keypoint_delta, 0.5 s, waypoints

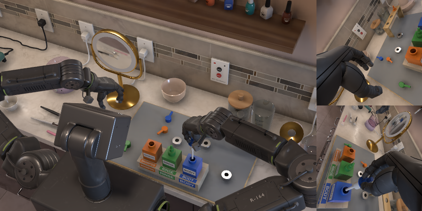R 37 1104 827, 0 100 4, -62 -3 79, 7, tips 13 30 104, 20 49 105, 5 50 105, -8 35 47, -18 35 43. L -218 1062 961, 0 100 0, -84 0 -54, 44, tips 13 -11 105, 20 -67 106, 5 -67 105, -8 -34 56, -18 -33 49. Base. Camera 2192, -5 75 66, 100 6 0

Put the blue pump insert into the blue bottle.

R500552501495501505503501495t501508497i499495498m501496498r500500500l500500500 L500500500496500498504500503t500501500i500500500m500500500r500500500l500500500 B500500500
